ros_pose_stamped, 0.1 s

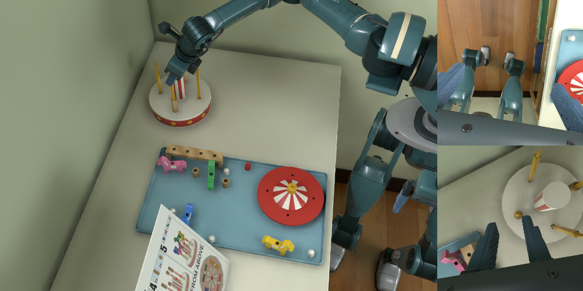R 144 -741 989, -2 -42 -91, -100 1 2, 31. L 349 -47 1060, 0 0 -100, 0 -100 0, 110. Base. Camera 877 -272 1870, -53 -24 -82, -40 91 -1
right_pose: {position: {x: 0.1440, y: -0.7411, z: 0.9886}, orientation: {x: 0.687, y: -0.695, z: 0.143, w: 0.158}}
right_gripper: {position: 0.0308}
left_pose: {position: {x: 0.3492, y: -0.0467, z: 1.0604}, orientation: {x: -1.000, y: 0.000, z: 0.000, w: 0.000}}
left_gripper: {position: 0.1100}
base: {forward: 0.0000, left: 0.0000, turn_left: 0.000}

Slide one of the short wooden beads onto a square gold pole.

right_pose: {position: {x: 0.1711, y: -0.7014, z: 0.9698}, orientation: {x: 0.703, y: -0.679, z: 0.146, w: 0.154}}
left_pose: {position: {x: 0.3493, y: -0.0467, z: 1.0605}, orientation: {x: -1.000, y: 0.000, z: 0.000, w: 0.000}}
base: {forward: 0.0000, left: -0.0001, turn_left: 0.000}
